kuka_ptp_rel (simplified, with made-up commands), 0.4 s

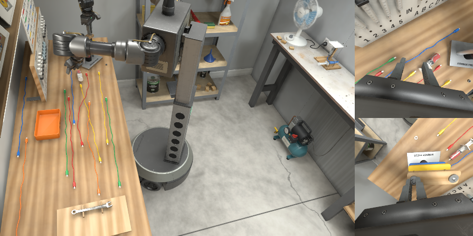R joints 105 17 -117 75 -72 19 -32, 616 -200 1065, 0 0 -100, -1 100 0, 12. L joints 94 19 -117 100 -51 -26 -28, 600 118 973, 45 -12 -88, -26 -97 0, 43. Torso joints 839. Base. Camera -222 1304 2050, 7 -68 -73, -97 -22 12

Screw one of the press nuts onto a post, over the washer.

R: PTP_REL {A1 -0.08, A2 0.08, A3 -0.09, A4 0.36, A5 0.19, A6 -0.14, A7 50.80}
R: GRIP(7.1)
L: PTP_REL {A1 -0.17, A2 -0.01, A3 -0.06, A4 -0.06, A5 0.14, A6 -0.15, A7 -0.10}
SET_torso({t1 1.6})
